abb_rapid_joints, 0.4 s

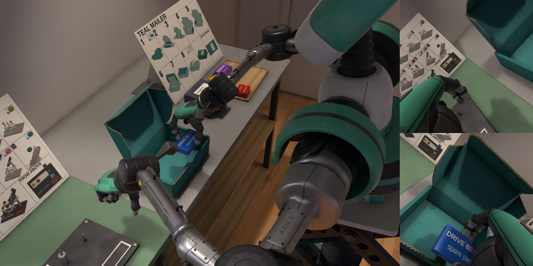R joints 85 25 -85 116 40 -94 87, 462 25 872, 0 0 -100, 100 0 0, 44, tips 15 16 124, 24 75 125, 6 74 126, -10 42 56, -22 42 51. L joints 50 90 -46 123 72 -50 24, 475 316 885, -1 -1 -100, -97 26 0, 56, tips 15 -12 125, 23 -83 125, 6 -82 125, -9 -40 65, -22 -39 59. Torso joints 203. Base. Camera 12 793 1635, 36 -68 -64, -89 -46 -1
T_ROB_R: MoveAbsJ [84.5,24.8,-84.7,115.9,39.7,-94.1,86.9], vmax, fine, tool0;
T_ROB_R: g_MoveTo 43.9;
T_ROB_R: Set_thumb [15.1,15.6,124.4];
T_ROB_R: Set_index [23.7,74.7,125.2];
T_ROB_R: Set_middle [5.8,74.4,125.5];
T_ROB_R: Set_ring [-10.3,42.1,56.1];
T_ROB_R: Set_little [-21.8,42.0,51.0];
T_ROB_L: MoveAbsJ [49.8,89.9,-46.4,123.1,72.3,-49.9,24.5], vmax, fine, tool0;
T_ROB_L: g_MoveTo 56.1;
T_ROB_L: Set_thumb [14.8,-11.5,124.6];
T_ROB_L: Set_index [23.3,-82.7,124.9];
T_ROB_L: Set_middle [5.9,-82.5,125.1];
T_ROB_L: Set_ring [-9.5,-40.0,65.4];
T_ROB_L: Set_little [-21.5,-39.2,59.2];
Set_torso [203.2];
Set_base [0.0,0.0,0.0];

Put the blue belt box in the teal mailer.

T_ROB_R: MoveAbsJ [83.7,11.8,-87.8,96.7,36.9,-87.2,85.3], vmax, fine, tool0;
T_ROB_R: g_MoveTo 29.0;
T_ROB_R: Set_thumb [16.3,38.6,119.6];
T_ROB_R: Set_index [22.7,63.4,123.2];
T_ROB_R: Set_middle [5.5,62.2,122.2];
T_ROB_R: Set_ring [-10.5,42.4,55.9];
T_ROB_R: Set_little [-21.4,42.0,50.9];
T_ROB_L: MoveAbsJ [49.8,89.9,-46.4,123.2,72.3,-49.8,24.5], vmax, fine, tool0;
T_ROB_L: Set_thumb [14.9,-11.6,124.7];
T_ROB_L: Set_index [23.2,-83.2,125.5];
T_ROB_L: Set_ring [-9.5,-40.0,65.5];
T_ROB_L: Set_little [-21.2,-39.2,59.8];
